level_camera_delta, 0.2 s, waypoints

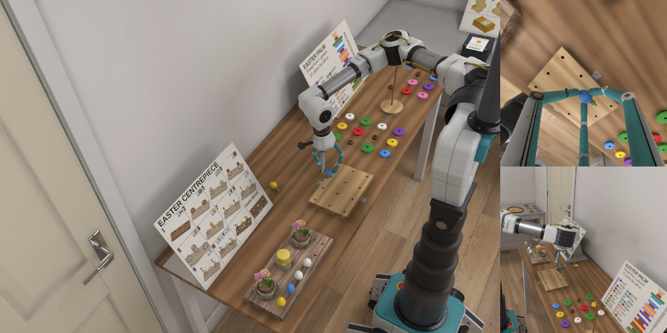R 162 1300 1241, 12 99 -2, 30 -2 95, 23, tips 0 -16 199, 15 9 199, -17 11 199. Base. Camera 1388, -7 70 71, 100 10 0

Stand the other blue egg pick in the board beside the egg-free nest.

R487495446488513526485t500507498i488495496m513494496 B500500500
